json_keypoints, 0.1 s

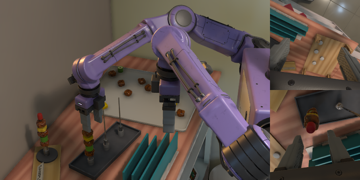R 603 -43 197, 1 0 -100, -48 -88 0, 48. L 343 165 402, 0 0 -100, 0 100 0, 94. Base. Camera 313 1070 1089, 11 -82 -56, -99 -11 -3
{"right": {"points": [601.1, -42.4, 317.4, 618.8, -12.9, 197.4, 586.3, -73.0, 197.3]}, "left": {"points": [343.2, 164.8, 522.0, 343.0, 221.7, 401.9, 343.1, 107.7, 402.0]}, "base": [0.0, 0.0, 0.000]}

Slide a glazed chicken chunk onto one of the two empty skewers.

{"right": {"points": [545.8, -51.1, 321.0, 572.2, -28.4, 201.2, 531.1, -83.0, 201.3]}, "left": {"points": [341.8, 164.8, 522.3, 341.7, 221.8, 402.3, 341.8, 107.8, 402.3]}, "base": [-0.1, 0.0, 0.000]}
